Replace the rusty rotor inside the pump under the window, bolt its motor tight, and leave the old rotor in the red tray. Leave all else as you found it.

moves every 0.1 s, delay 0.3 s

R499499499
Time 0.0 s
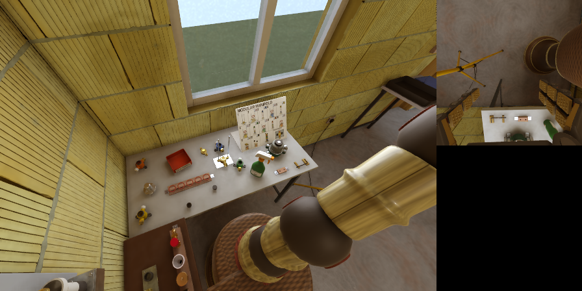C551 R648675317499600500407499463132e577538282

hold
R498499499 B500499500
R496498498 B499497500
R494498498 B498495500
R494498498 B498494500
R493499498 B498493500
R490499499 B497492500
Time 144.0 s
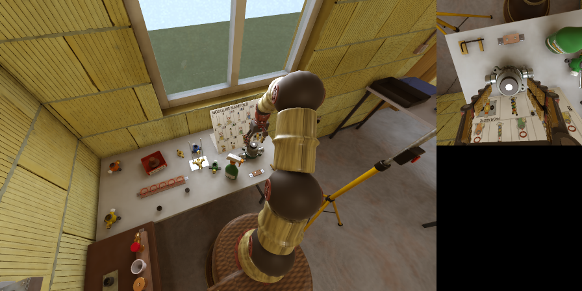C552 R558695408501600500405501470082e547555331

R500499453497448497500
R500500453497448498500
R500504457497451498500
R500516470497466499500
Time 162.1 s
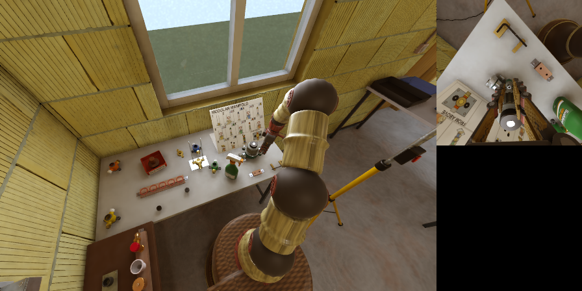C552 R572707404491600501460497409019e559561333

R487490506497542499540
R486496506497546499540
R486498506497547499540
R487498506497547499540
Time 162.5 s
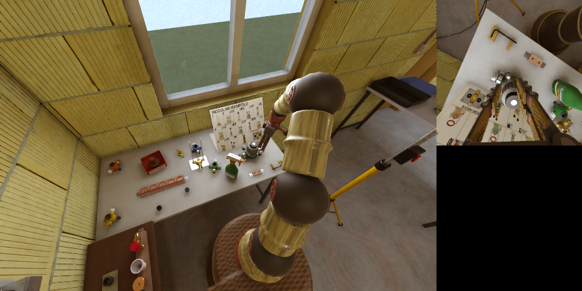C552 R570694406493600501436497423042e556554329

R486498506498547498540
R486499506499547498540
R486502506499545498540
R489509504499537499533
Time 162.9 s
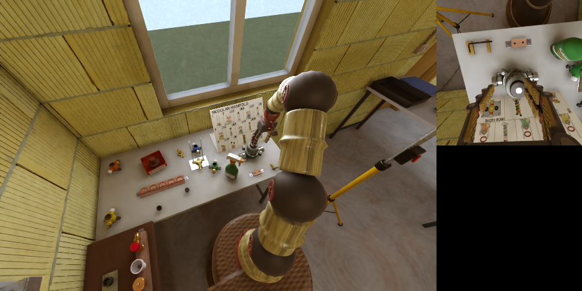C552 R565694409496600500403496478078e552555330

R492516503500528499500
R495521501500516500500
R498523500
R499524498
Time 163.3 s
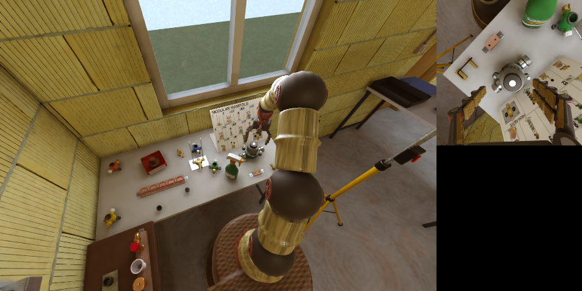C552 R560695412499600500408500538113e549556333

R500523498
R499521499
R500517499
R499510499
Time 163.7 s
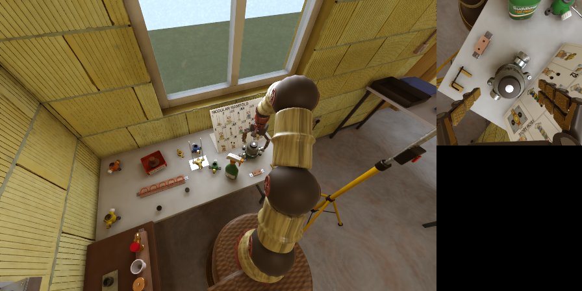C552 R559705412500600499414500551129e549562337

hold
hold
hold
R498500495
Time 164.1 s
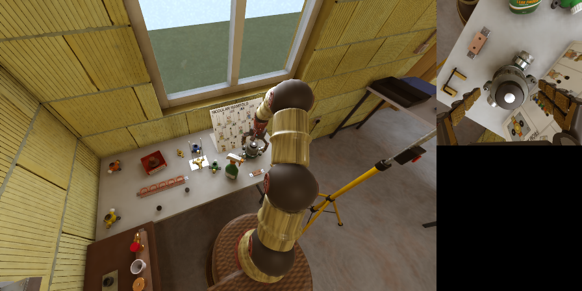C552 R559713412500600499414500551129e550566341

R497502493
R497505493501500499500
R498506496
R498507496
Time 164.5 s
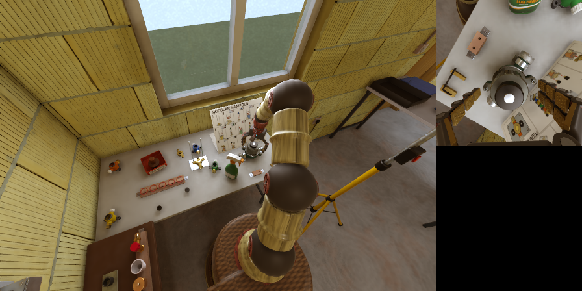C552 R559713411500600499414500551129e549566341

R499507498
R502504498
R505500498
R509498505
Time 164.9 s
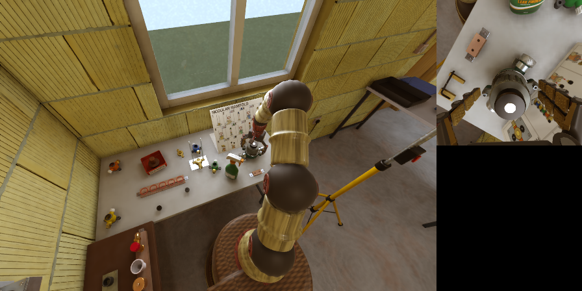C552 R558716410500600500414500551129e549567341

R511497513
R506497515
R498497509
R490498494
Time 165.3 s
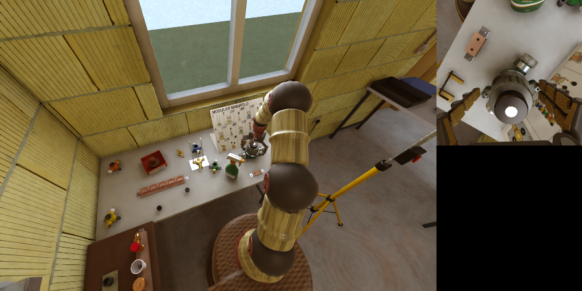C552 R559718410500600500413500550130e550568342

R487498483
R493498481
R503497489
R511498502
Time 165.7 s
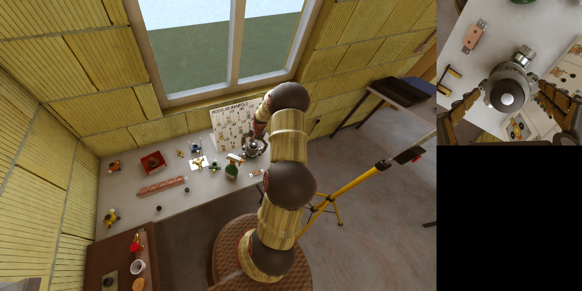C552 R559718413500600500414500550129e549569343

R513499515
R507498519
R500498512
R490498495
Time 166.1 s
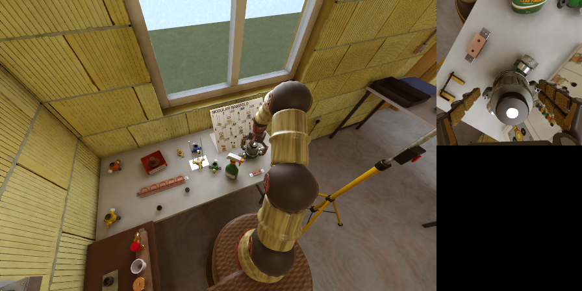C552 R559717410500600500413500550130e550568342

R487497482
R492497479
R503497488
R512499503
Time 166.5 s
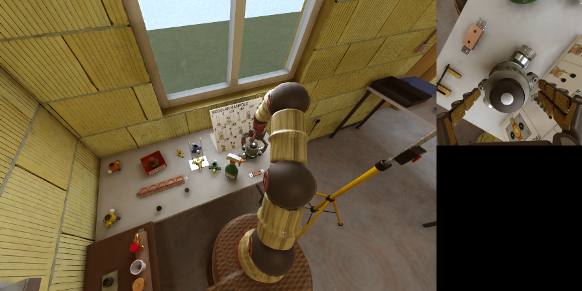C552 R559718414500600500413500550129e549569343

R514500516
R507498520
R500499513
R490498495
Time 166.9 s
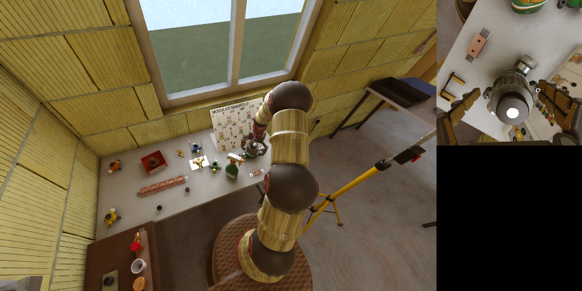C551 R559717410500600500413500550131e550568342

R487497482
R492497478
R503497488
R512499503
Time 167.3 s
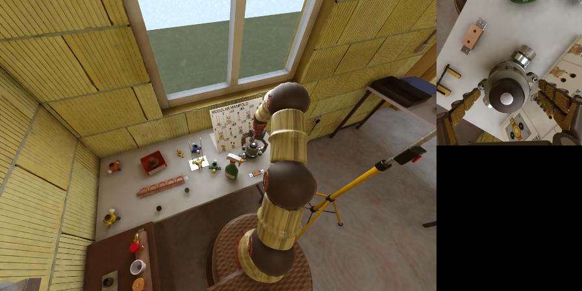C552 R559718414500600500413500550129e549569343

R514499516
R507498520500501500500
R500499514
R490499496
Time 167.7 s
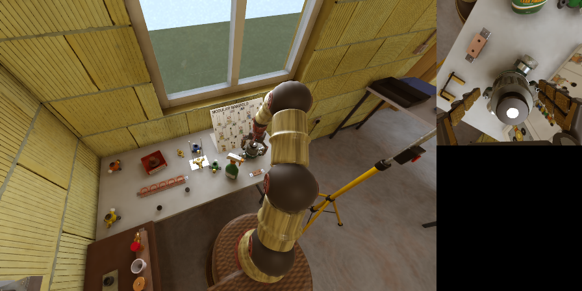C551 R559717410500600500413500549131e551568343

R487497482
R492497477
R502497486
R512499503
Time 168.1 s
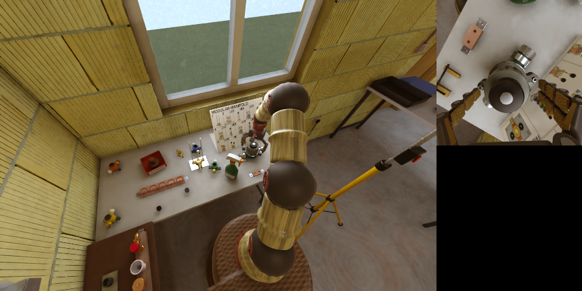C552 R559718414500600500413500550129e549570343

R514499516
R508499519
R499499512
R489498495
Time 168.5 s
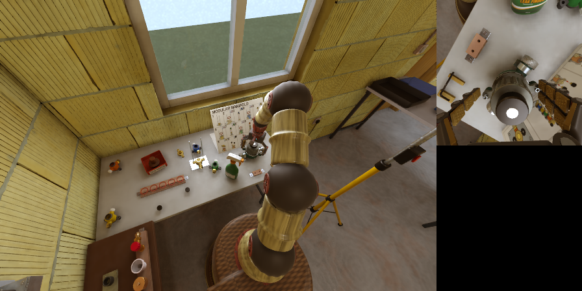C551 R559717410500600500413500550130e551568342

R486497483
R492497479
R503497487
R512498503
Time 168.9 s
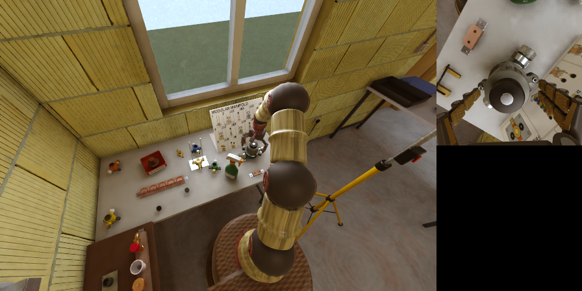C552 R559718413500600500413500550129e549570343

R514499515
R507499520
R500499517
R490501496
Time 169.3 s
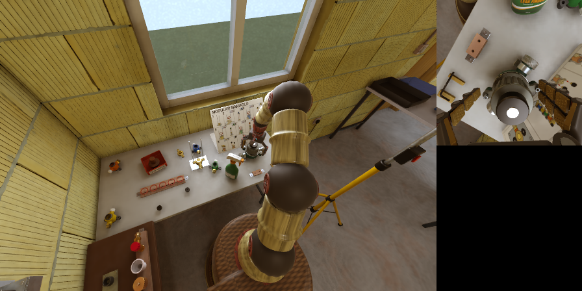C551 R559717410500600500413500550130e550568342

R487497482
R493497477
R502497485
R512499503
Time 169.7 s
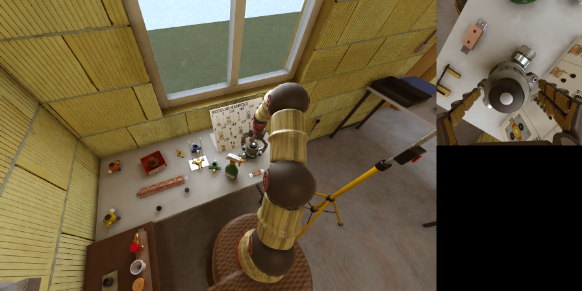C552 R559718414500600500413500550129e549570343

R514500516
R507499520
R500500515
R490500496
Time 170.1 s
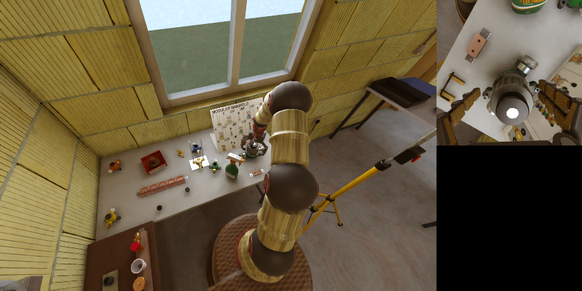C551 R559717410500600500413500550130e550568342

R487497483
R492497478
R502498486
R512499503
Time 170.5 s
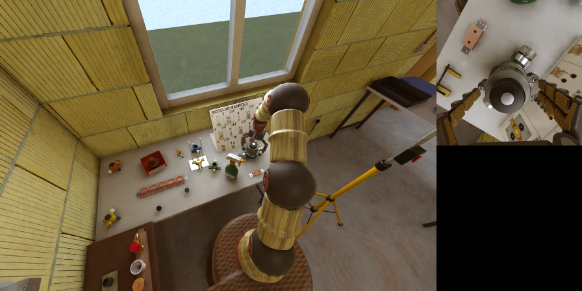C552 R559718414500600500413500550129e549570343

R514499516
R507498520
R500499514
R489499495
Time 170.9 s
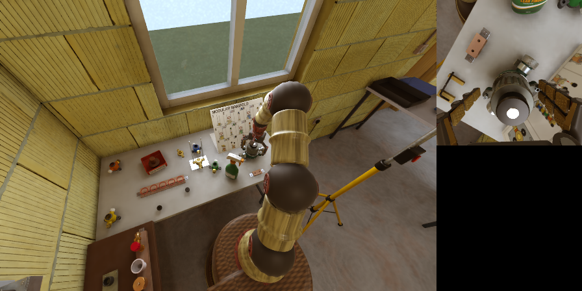C551 R559718410500600500413500550131e550568343

R486498483
R490498481
R497498488
R502498496
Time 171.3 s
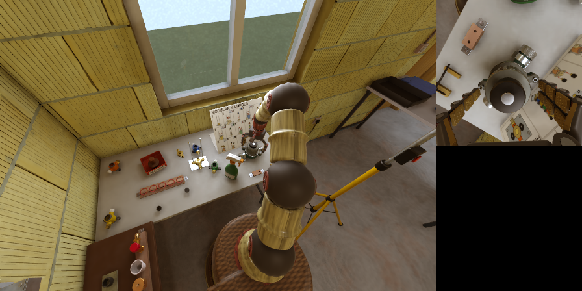C552 R558718413500600500413500550130e548569342

hold
hold
hold
R502498497
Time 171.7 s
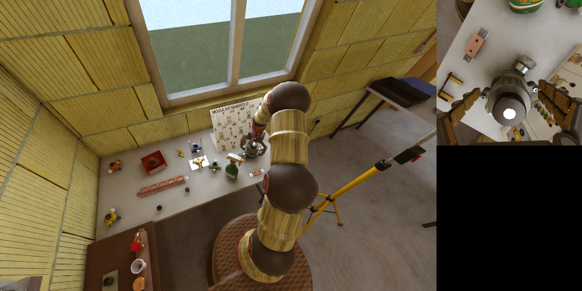C552 R558718410500600500414500550129e549568342

R506498498
R510498505
R512497513
R507497516
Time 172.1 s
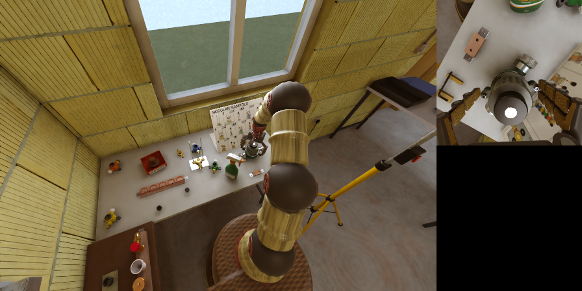C552 R558718409500600500414500551129e549568342

R498497510
R489497495
R486498483
R492498479
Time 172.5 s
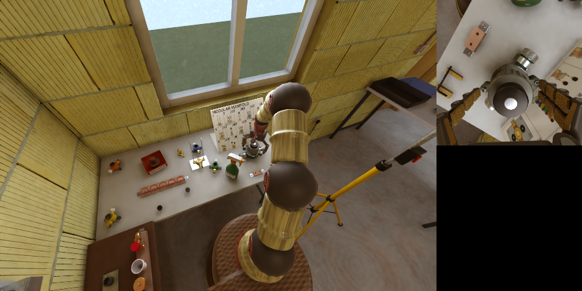C552 R561718413500600500413500550129e552570344

R503498487
R512499503
R514500515
R507498520
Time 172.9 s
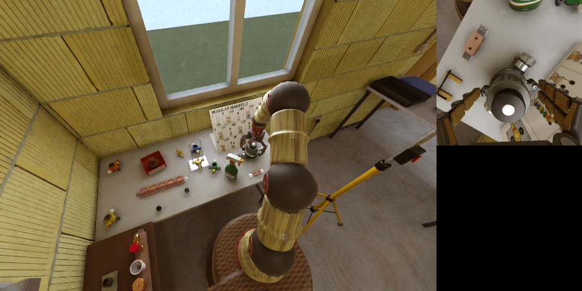C552 R557718410500600500413500550129e548568341

R499499512
R489499496
R487498482
R492498478
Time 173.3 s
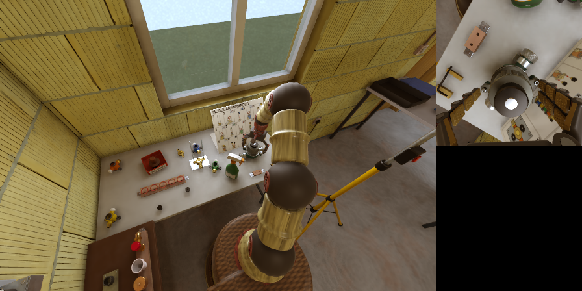C552 R561718414500600500413500550129e552570344

R499499479
R509498499
R514499516
R507500520
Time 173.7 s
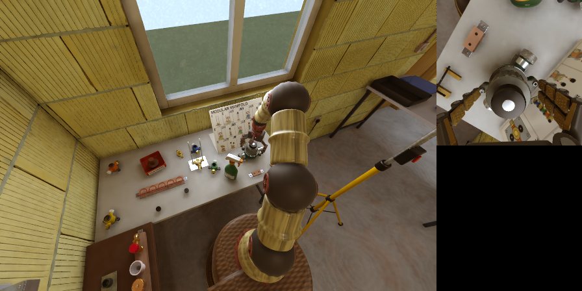C552 R557718410500600500413500549129e547568340

R500499519
R491500497
R488498482
R492498478
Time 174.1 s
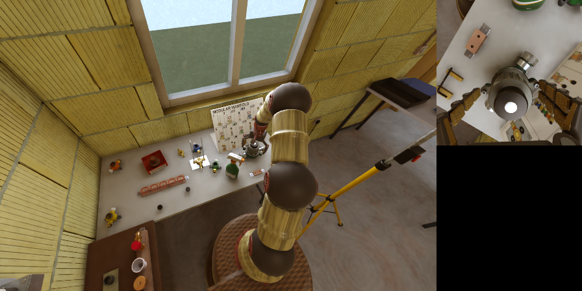C551 R561717414500600500413500549129e552570345

R502498485
R512498502
R514499516
R507498520
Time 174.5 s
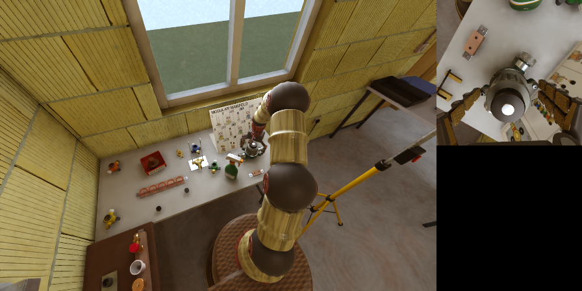C552 R557718410500600500413500550129e548568341

R500498520
R494499503
R488500483
R493498478
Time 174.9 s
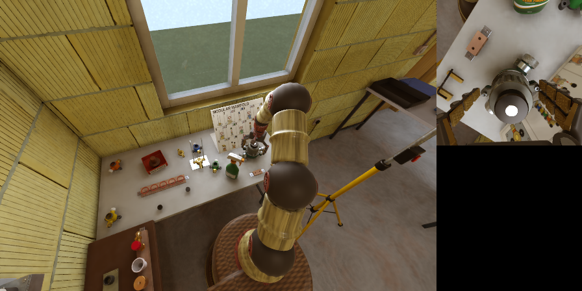C551 R560717413499600499412500548129e552570345

R500498481
R509498499
R513498514
R507499519
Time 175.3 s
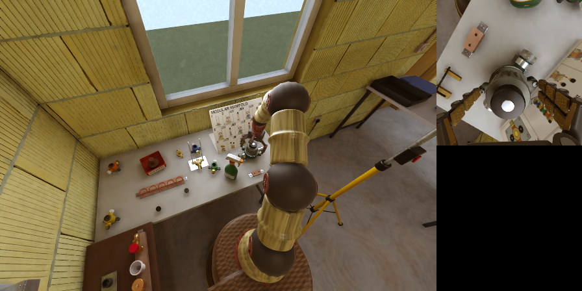C552 R557718410500600500413500549129e548568341

R501499519
R494500503
R488499484
R493498479
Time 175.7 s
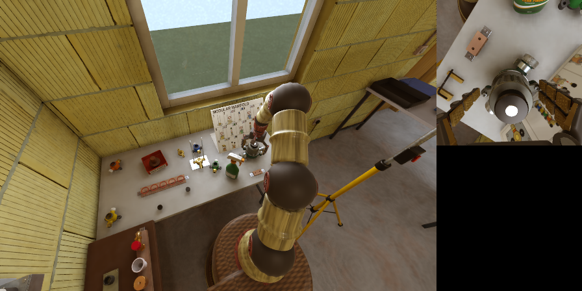C551 R560717413499600500412500548129e552570345

R500498481
R511498500
R514499515
R507498520
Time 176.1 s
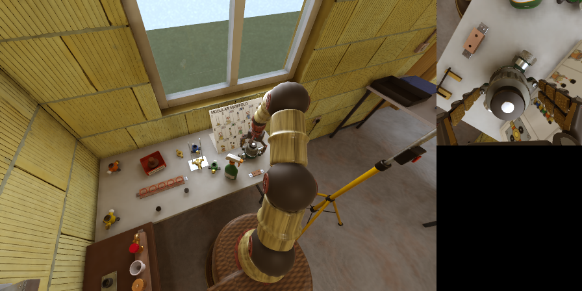C552 R557718410500600500413500549129e548568341

R500498520
R495499507
R489501485
R493500479
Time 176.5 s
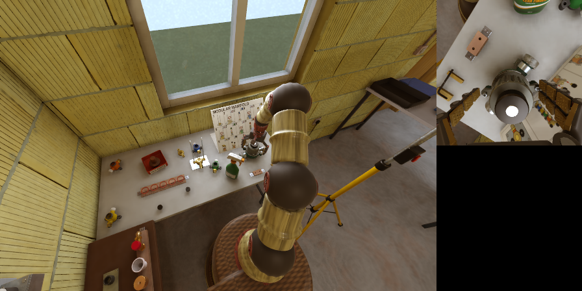C551 R560718413499600499412500547129e552570345

R502499484
R511498500
R513498515
R508498520
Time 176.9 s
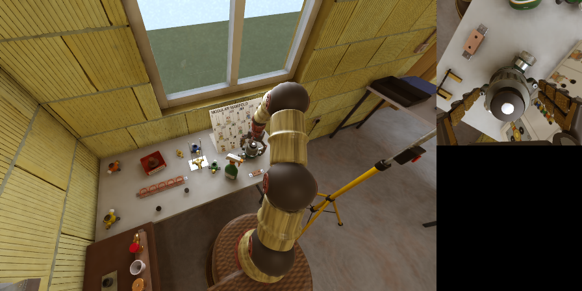C552 R557718410500600500413500550129e548568341

R501498519
R493500501
R487499483
R493498478
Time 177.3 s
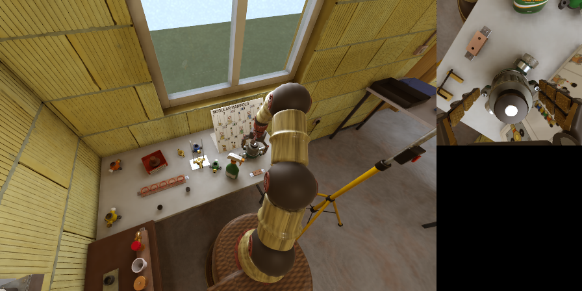C551 R561717415500600500413500549129e551570345

R501498483
R511498501
R513499515
R507498520
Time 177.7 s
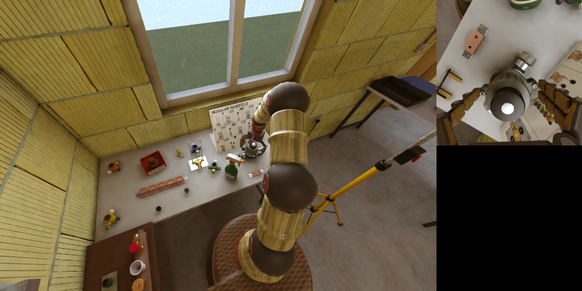C552 R557718409500600500413500550129e549568341

R501498519
R494499504
R488501484
R493500479
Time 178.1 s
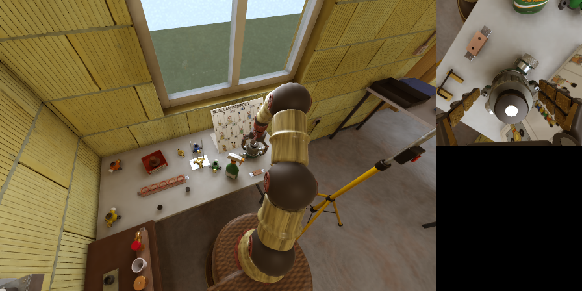C551 R560718413499600499412500548129e552570345

R502500483
R511498500
R514498514
R510498517
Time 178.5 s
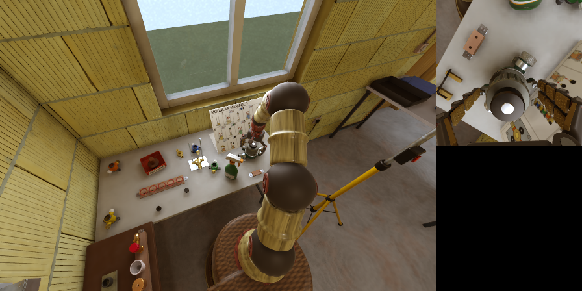C552 R557718410501600500413501550129e548568341

R506498517
R505498514
hold
hold
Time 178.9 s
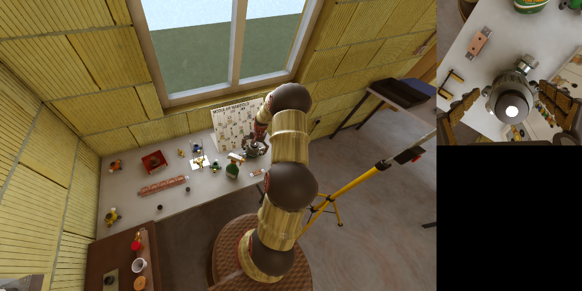C551 R560718412499600498412500547130e552570345

hold
hold
hold
R496498500
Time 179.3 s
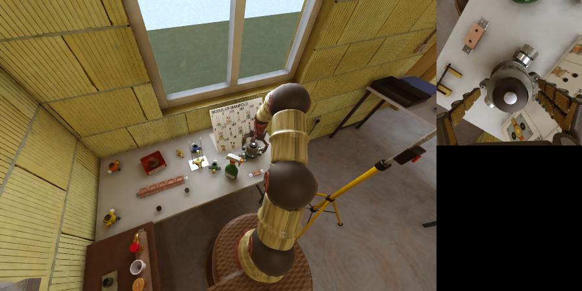C552 R560718414500600500413500550129e550570343

R492498499
R489498492
R488497484
R494498482
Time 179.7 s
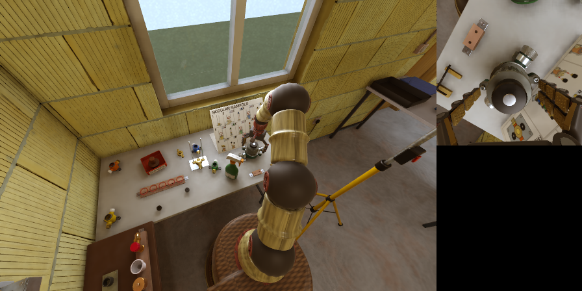C552 R560718414500600500414500551129e550570344

R503498488
R512498502
R514498515
R507498520
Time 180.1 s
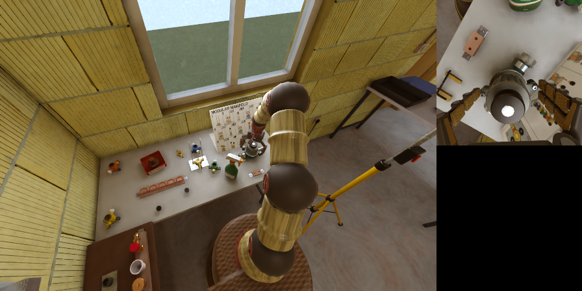C552 R557718410500600500413500550129e548568341

R500498519
R492500501
R487500483
R492498478
